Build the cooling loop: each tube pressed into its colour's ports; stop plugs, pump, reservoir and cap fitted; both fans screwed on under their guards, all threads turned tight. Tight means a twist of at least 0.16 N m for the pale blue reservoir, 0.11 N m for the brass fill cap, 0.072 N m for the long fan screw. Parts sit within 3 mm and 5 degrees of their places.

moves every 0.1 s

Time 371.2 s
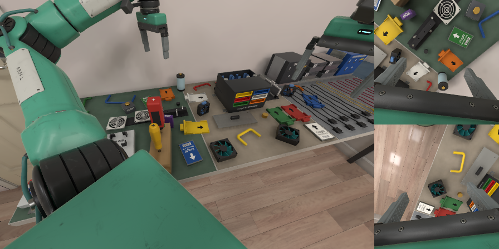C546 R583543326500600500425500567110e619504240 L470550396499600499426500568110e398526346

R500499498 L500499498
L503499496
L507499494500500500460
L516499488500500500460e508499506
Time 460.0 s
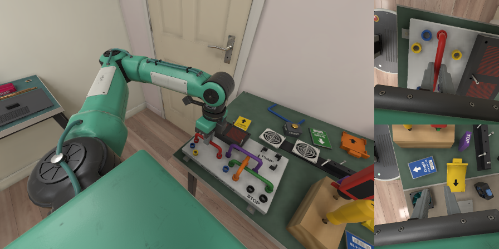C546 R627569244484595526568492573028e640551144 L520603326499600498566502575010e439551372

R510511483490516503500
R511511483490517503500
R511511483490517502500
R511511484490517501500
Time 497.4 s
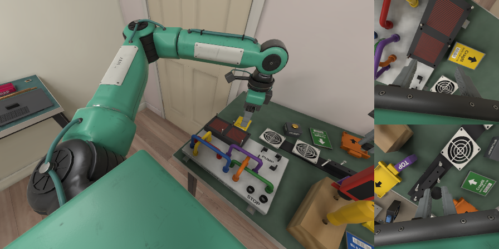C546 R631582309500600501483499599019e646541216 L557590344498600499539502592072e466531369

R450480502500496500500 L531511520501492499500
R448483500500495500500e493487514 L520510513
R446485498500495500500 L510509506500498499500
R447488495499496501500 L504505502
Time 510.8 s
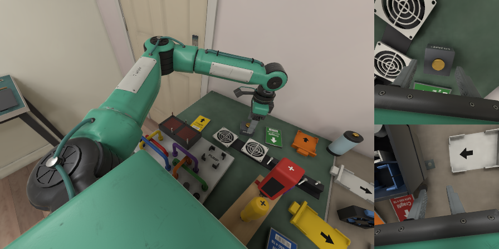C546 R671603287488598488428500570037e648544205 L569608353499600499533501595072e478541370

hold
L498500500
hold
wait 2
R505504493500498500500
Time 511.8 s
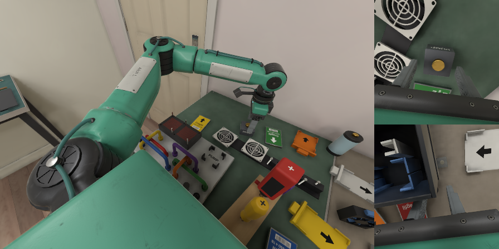C546 R676608283488598488426499567037e649547202 L569608353499600499533501595072e477541370

R502515497
R499510500
R498506500
hold
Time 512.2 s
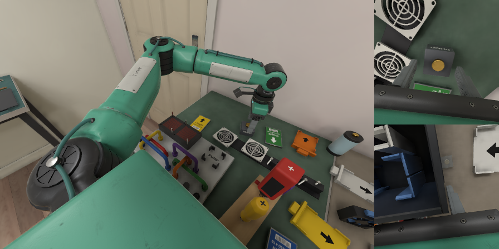C546 R677614282488598487425499566037e649550202 L569608353499600499533501595072e477541370

R499500499
R499499500500500500463
R499499500
hold
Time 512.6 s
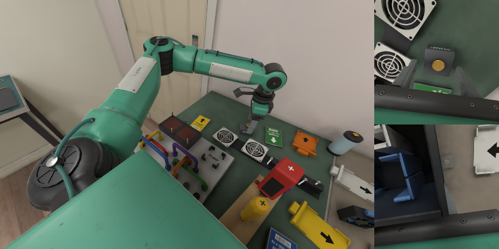C546 R677614282488598487425499566020e649550202 L569608353499600499533501595072e477541370

hold
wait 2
R499493499 L496495501
R499484499 L493491503
R499470500 L486483506
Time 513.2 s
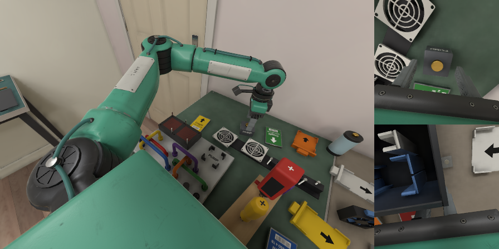C546 R677612281488598487425499566019e649549201 L567607354499600499533501595072e476541370

R498459500 L480477509
R497450500e497478504 L475473511e476488501
R495445500 L473473512e475487500
R491444500500499500500 L475478511
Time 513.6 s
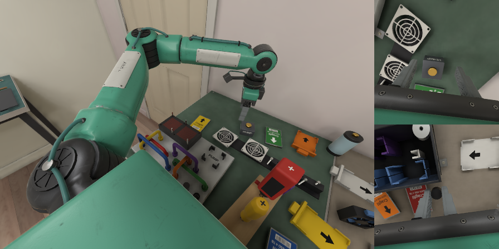C546 R676589282488599488425499566019e648540201 L557595359500600499533501595072e466536371

R485447499500498500500 L479487510
R476451499500496500500 L487497506
R467456500500495500500 L494503502
R460462500500495500500e495481496 L497504500
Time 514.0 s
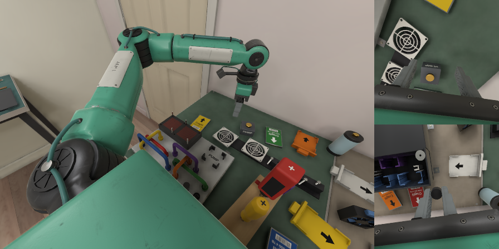C546 R667571282489599487421499562019e647532200 L552594361499600499533501595072e460536371

R455468500500495500500 L499501500
R450474499500494500500e494480497
R448479500500493500500e493479498
R447482500500493501500e493482501
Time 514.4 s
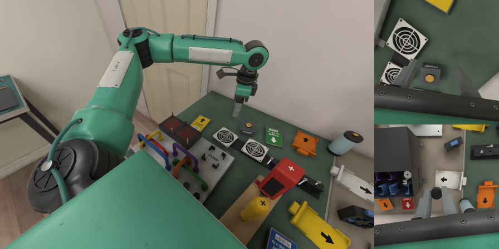C546 R644559282491599486416500554019e644523197 L552594361499600499533501595072e459536371

R446484500500493501500e495487504
R445486500500493501500e495489506
R445488501500493501500e495490509
R444490501500493500500e494490512
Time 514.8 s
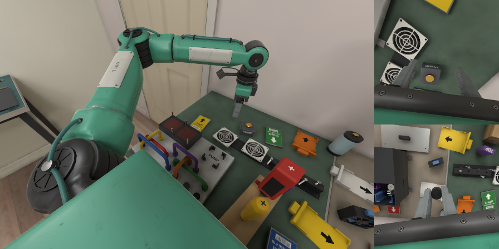C546 R621553282493599485410500545019e642517199 L552594361499600499533501595072e460536371

R444491501500492500500e493489514
R444492500500492501500e492488516 L499499499
R444492500500493501500e491487518
R444493500500493501500e490487521
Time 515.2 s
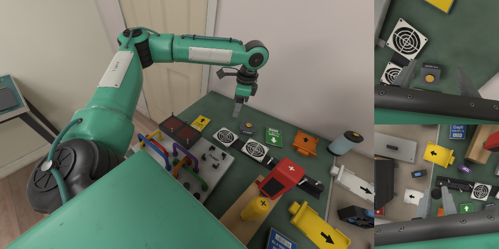C546 R601550282494599485406500535019e638511205 L552594361499600499533501595072e460536371

R444494501500493500500e488487523
R445496501500493500500e486487525
R444497500500492501500e485487526
R444497500500492501500e483487528
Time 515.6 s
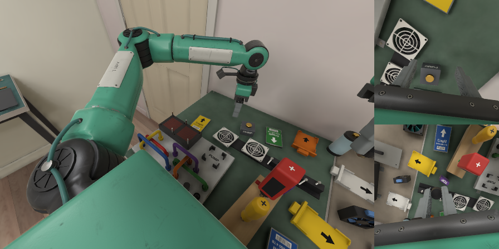C546 R574549282496599484403500523019e632505215 L552594361499600499533501595072e460536371

R444499500500493501500e481487529
R444501500500493501500e478488531
R445502500500493500500e476489532
R445503499500493500500e474490533
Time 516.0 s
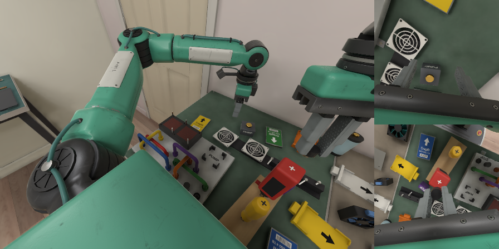C546 R550549282498599483401501513019e622498228 L552594361499600499533501595072e460536371

R446506499500493501500e472491533
R446510499500493501500e471493533
R447515500500493501500e470499536
R450521500500493501500e472507539
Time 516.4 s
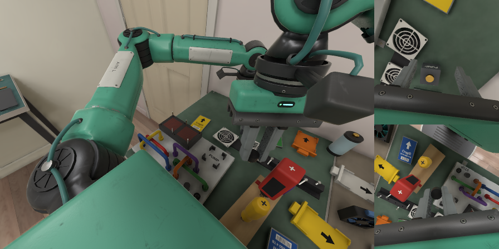C546 R527555282500598483400500502019e609495242 L552594361499600499533501595072e460536371

R454527500500494501500
R461535499500495501500
R468542498500495500500
R477547498e482516526
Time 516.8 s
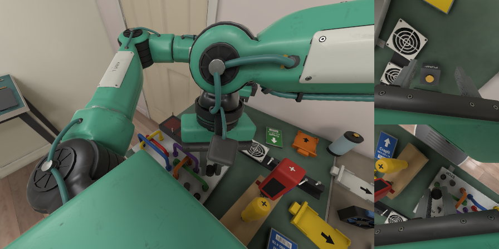C546 R512571282501598482400500495019e597500257 L553594361499600499533501595072e460536371

R485551499500498501500e486517522
R492553499
R496551499501499500500
R498544499
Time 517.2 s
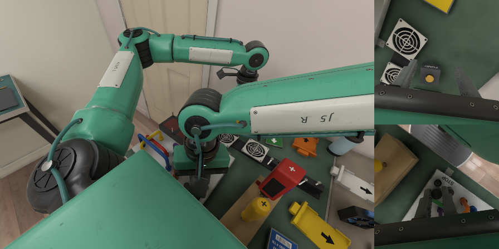C546 R508591282501598482400500493019e592508266 L553594361499600499533501595072e460536371

R499536499e495514511
R500527499e496511508
R500520498e498509506
R500511499e500506503
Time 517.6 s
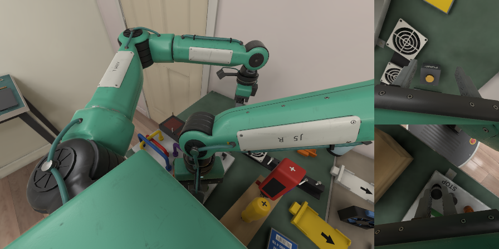C546 R508605282501598482400500493019e590513270 L553594361499600499533501595072e460536371

Re501503501
hold
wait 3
R501500498
L501499498
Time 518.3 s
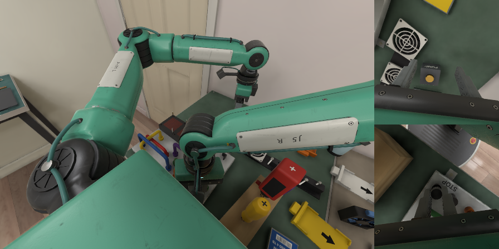C546 R508605282501598482400500493019e590513270 L553594361499600499533501595072e460536371

hold
hold
hold
R500500498
R500501498
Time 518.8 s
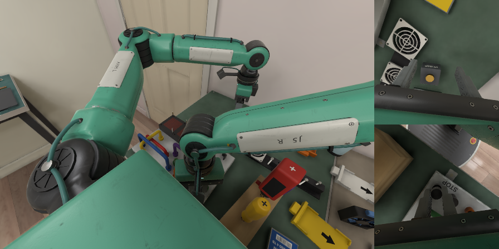C546 R508605282501598482400500493019e590514270 L553594361499600499533501595072e461536371

R500503499
R500504499
R500504499
R500504499
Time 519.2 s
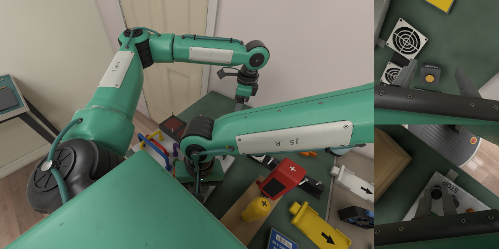C546 R508607282501598482400500493019e590514271 L553594361499600499533501595072e461536371

R500505499
R500505499
R500505498
R500499499
hold
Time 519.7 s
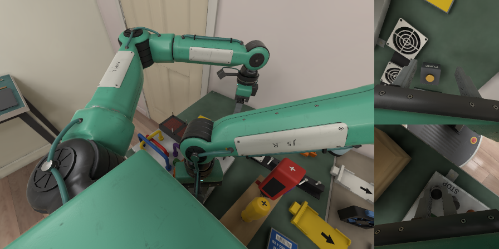C546 R508608282501598482400500493019e590515271 L553594361499600499533501595072e461536371

hold
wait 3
R500503499
R500507499
R500509499
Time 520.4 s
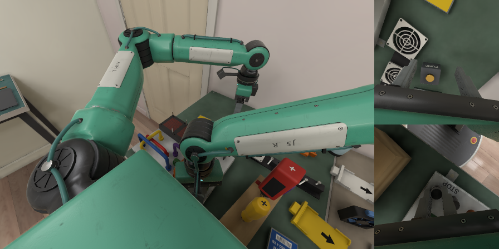C546 R508608282501598482400500493019e590516272 L553594361499600499533501595072e460536371

R500510499
R500510499
hold
R500506499
R500502499
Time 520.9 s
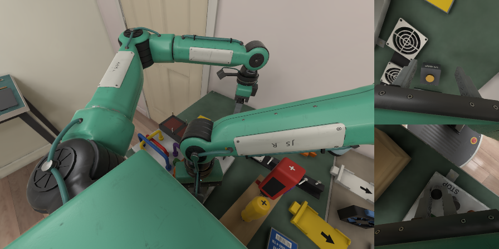C546 R508609282501598482400500493019e590516272 L553594361499600499533501595072e460536371

R500500499
R500499499501500500510
R500499499500500500508
hold
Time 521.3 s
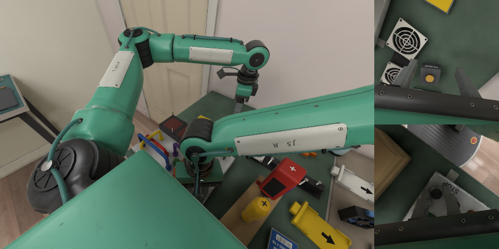C546 R508608282501598482400500493027e590516271 L553594361499600499532501595072e460536371

hold
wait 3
R500493499 L505501496
R500485498 L512504493500499500500
R500473498 L522510489
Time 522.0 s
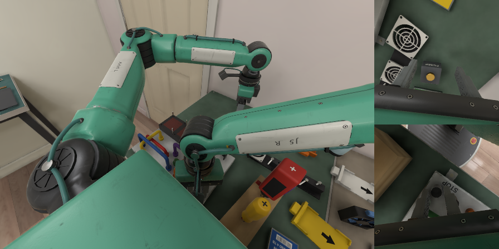C546 R509607282501598482400500493027e591515271 L554595360499600499532501595072e463536371

R500462499e507484488 L530516485500498500500
R502453499e508479484 L531521485501498500500
R502448498501500500500e508479482 L526523487501498500500
R504447499e510481481 L516519491
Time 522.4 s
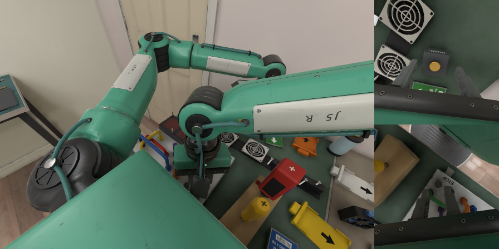C546 R509587282501598483400500493027e593506264 L567604354499600499530501596072e476539370

R508447499500500500538e512483481 L506514496
R515449499501500500500e516484478 L501506498
R522453498502500500500e521487474 L500501498
R533460497502500500500e528492471
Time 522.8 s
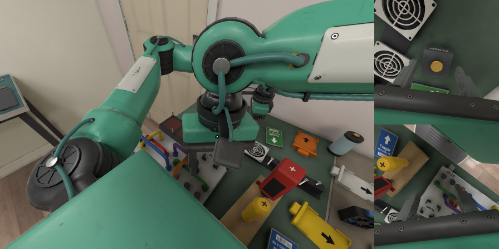C546 R514568282501599484400500493065e600499254 L569608354499600499529501596072e478541370

R541467498503500500500e533497469
R546475498503500500500e536502467
R549481498504500500500e536506466
R552487498504500500500e536510465
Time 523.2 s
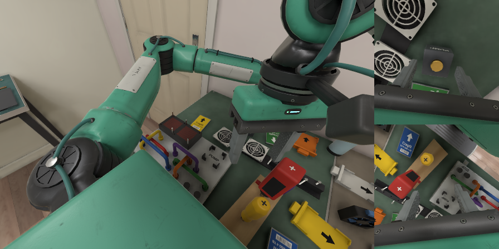C546 R534554282500599489400499493065e614499240 L569608354499600499529501596072e478541370

R553491498504500500500e535513465
R553496498504500500500e533516465
R553499498504500499500e531518466
R551506498504500499500e529521468
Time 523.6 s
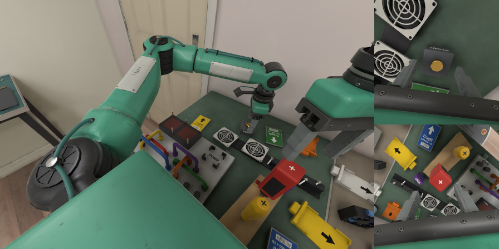C546 R554551282499600495400499493065e628505225 L569607354499600499529501596072e478541370

R547514498504500500500e527524470
R535527498503500500500e522525479
R522536499e516525490
R509539500501500499500e511522499
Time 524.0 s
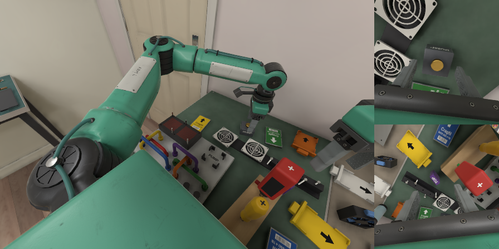C546 R572563282499600500400499493065e637515216 L569608354499600499529501596072e477541370

R502536500e507518503
R499527499
R499516499
R499507499
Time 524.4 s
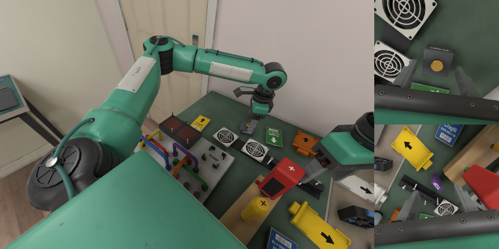C546 R573575282500600500400500493065e640521217 L569608354499600499529501596072e478541370

hold
hold
hold
L499504500
L499508500
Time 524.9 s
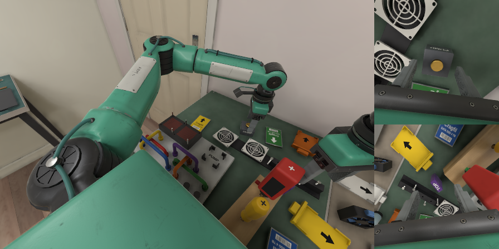C546 R573575282500600500400500493065e640521217 L569608354499600499529501596072e478541370

L499512499
L500512499
L500510499
L500506499
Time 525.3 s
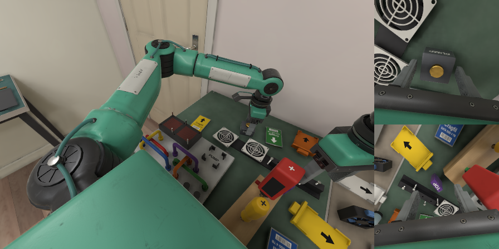C546 R573575282500600500400500493065e640521217 L569613354499600499529501596072e478544370

L499503499
hold
hold
L499499500500500500464
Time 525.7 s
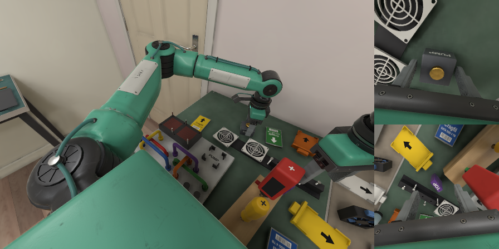C546 R573575282500600500400500493065e640521217 L568614354499600499529501596072e478544370

hold
L500499499
hold
hold
hold
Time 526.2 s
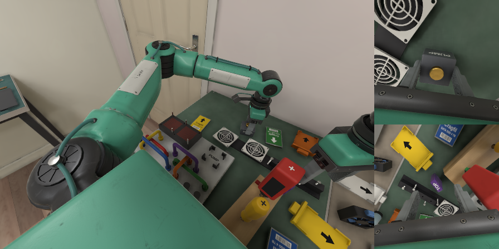C546 R573575282500600500400500493065e640521217 L568614354499600499529501596055e478544370

R500493499 L499493499
R500486499 L499487499e500493499
R501482500 L499479499e501488498
R504483502500502500500 L497474497
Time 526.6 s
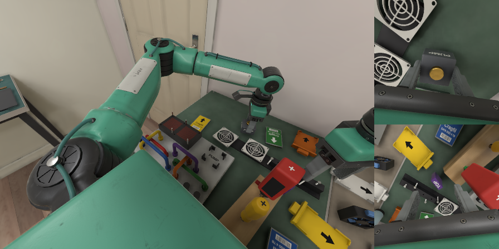C546 R573571282500600500400500493065e639519216 L568610354499600499529501596055e478542370

R514490508501505499500 L490474491500503500500
R526497515502508499500e502503495 L481479483500505500500
R537503522502511498500e504506494 L472482474500508500500
R543506526503513498500e505508495 L466484469500510500500
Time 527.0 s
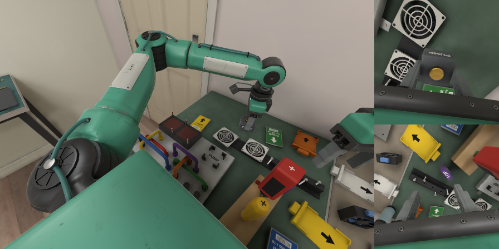C546 R584568288501600502400501504065e640519214 L561601347499600499536501593055e471537370

R546509527504514498500e505511498 L462487467500511500500
R547509528504514497500e504511501 L461490466500511500500
R548510528504514497500e503510503 L461492465500511501500
R547511528504514498500e502509505 L461494465499511501500
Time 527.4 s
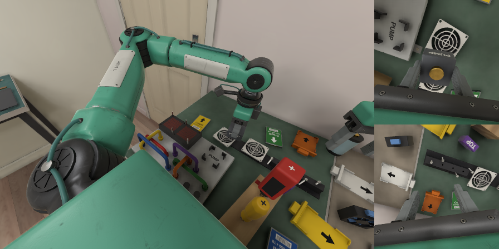C546 R601572299504600506402503522065e642523213 L547597335500600500549500587055e460535371

R547512528504514498500 L461498465499511500500
R547513528504514498500 L462502466500510500500
R547513528505514498500 L468507471500509501500e490502500
R547514528505514498500 L475511477499507501500e493503500
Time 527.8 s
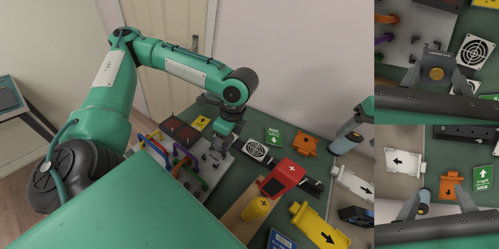C546 R621577311508599510409503542065e643528217 L531597321500600500561500579055e453535371

R546516528505514499500 L485512485499504501500
R544516528505514499500 L493510493500502500500
R540516524504512499500 L498505497
R532516520504510499500
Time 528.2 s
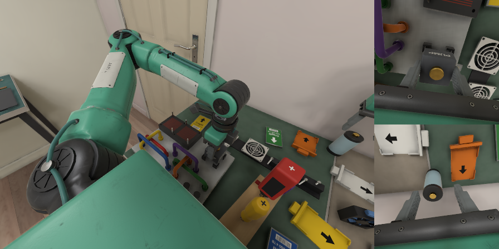C546 R643585324511598514421500561065e642534223 L526602315499600499566501575055e452537371

R521514512503507499500 L499498499
R511510507
R504504502501501499500
hold
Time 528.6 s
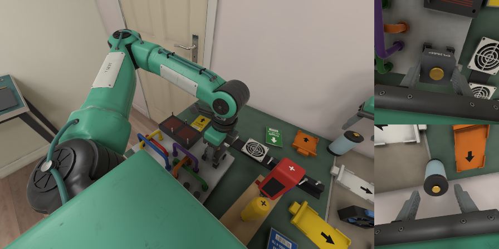C546 R649590328513598516425499566065e641537226 L526602315499600499566501575055e452537371

R499499499
hold
hold
L500500499
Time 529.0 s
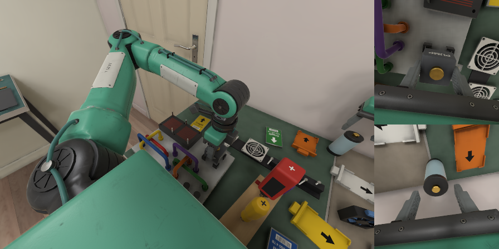C546 R649590328513598516425500566065e641537226 L526602315499600499566501575055e452537371

L500502499
L500503499
L499503499
L499504499
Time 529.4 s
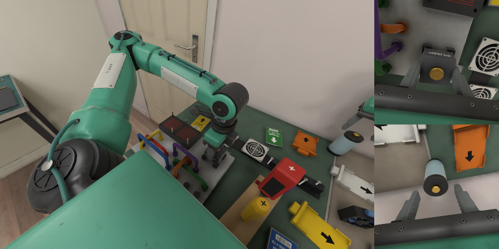C546 R649590328513598516425499566065e641537226 L526604315499600499566501575055e452538371

L499504499
L500504499
L500504499
L500504499
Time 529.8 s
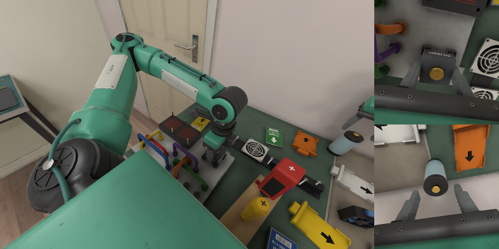C546 R649590328513598516425499566065e641537226 L526606315499600499566501575055e453539371

L500504499
L500504499
L500504499
L500504499
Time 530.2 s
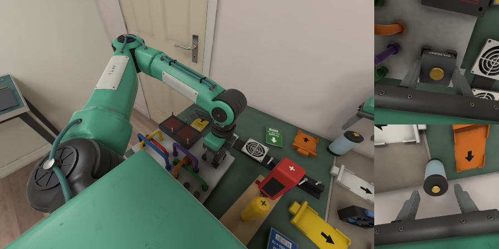C546 R649590329513598516425499566065e642537226 L526608316499600499566501575055e453540372

L500499499
hold
hold
hold
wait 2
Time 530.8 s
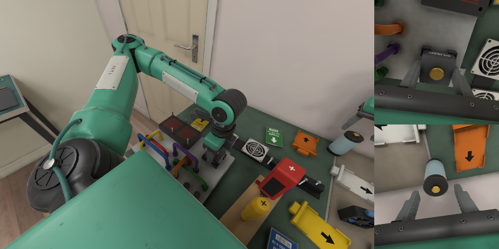C546 R649590329513598516425499566065e642537226 L526608315499600499566501575055e453540372

L500504499
L500509499
L500512500
L500514500
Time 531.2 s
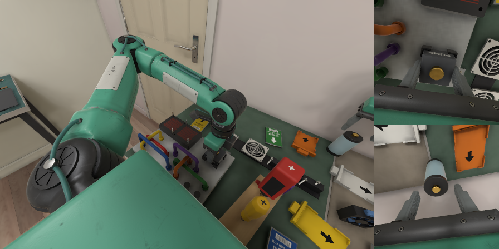C546 R649590329513598516425499566065e642537227 L526608316499600499566501575055e454541372

L500515500
L500513500
L500508500
L500503499
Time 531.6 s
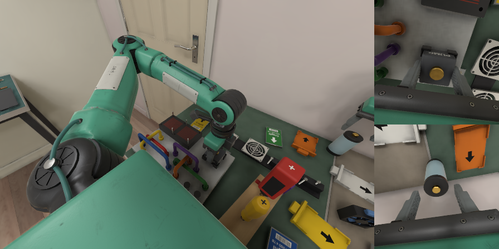C546 R649590329513598516425499566065e642537227 L526608316499600499566501575055e453541372

L500500499
L500499499499500500510
L500499499499500499508
hold
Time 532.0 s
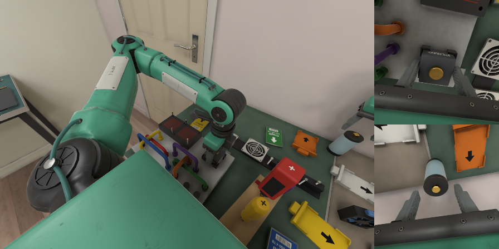C546 R649590329513598516425499566065e641537226 L526608315499600499566501575063e453541372

L499499499500500500500
hold
hold
R500504499 L500493499
R499510498500499500500 L500486499
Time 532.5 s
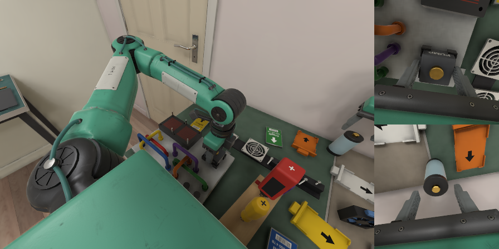C546 R649590329513598516425499566065e642537226 L526607315499600499566502575063e453541372

R499513498 L500478499
R500513498 L499475499
R500511499 L499477499e497487497
R499507499 L499483500
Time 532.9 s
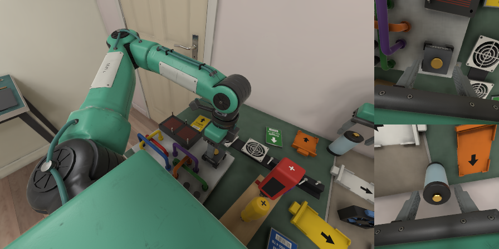C546 R649596328513598516424499565065e642540226 L526598315500600499566501575063e451536371

R499503499 L500490500
hold
hold
R500499499500500500478
